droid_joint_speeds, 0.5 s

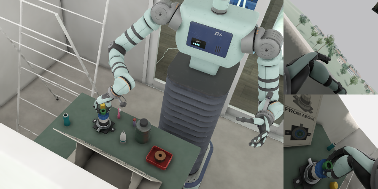R joints 19 41 -28 110 61 -139 149, 420 -336 111, 0 0 -100, 41 -91 0, 21, tips 11 22 105, 20 55 105, 5 56 105. L joints 5 20 11 131 45 -44 101, 475 261 406, 64 -75 14, -76 -65 -1, 81, tips 13 10 103, 18 -89 104, 3 -89 105. Torso joints 344. Base. Camera 1198 174 1188, -64 -27 -72, -44 90 6

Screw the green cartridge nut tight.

[-0.01, 0.09, -0.05, 0.05, -0.07, 0.19, -0.17, 0.70, -0.004, -0.032, 0.008, 0.004, 0.018, 0.006, 0.000, 0.011, 0.004, 0.00, 0.00, 0.00, 0.00, 0.00, 0.00, 0.00, 0.00, 0.000, 0.000, 0.000, 0.000, 0.000, 0.000, 0.000, 0.000, 0.000, 0.000, 0.000, 0.000, 0.000]
